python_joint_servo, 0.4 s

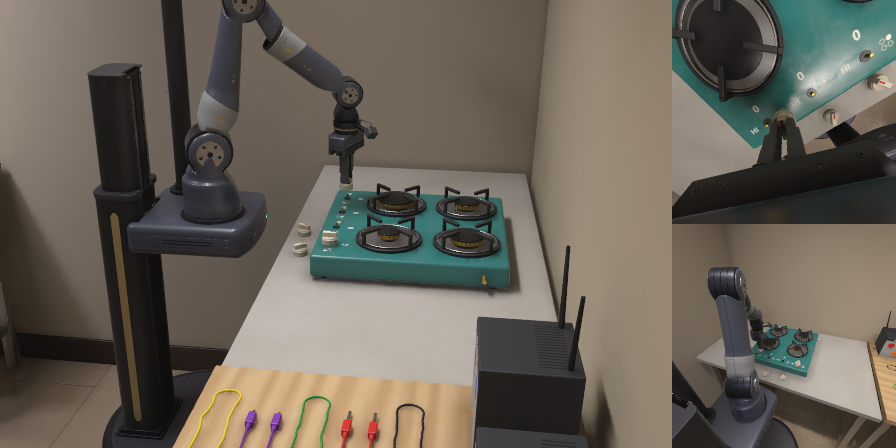R joints -19 20 107 0 53 39, 386 114 976, -1 0 -100, -34 -94 1, 10. Torso joints 522. Base. Camera 634 -1807 1650, -13 91 -38, 99 14 0
arm.servo_j([-0.337, 0.358, 1.872, -0.001, 0.919, 0.681])
arm.gripper.move(0.010)
torso.move(0.522)
base.move(0.000, 0.000, 0.000)

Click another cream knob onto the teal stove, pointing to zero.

arm.servo_j([-0.420, 0.407, 1.807, 0.006, 0.932, 0.479])
arm.gripper.move(0.000)
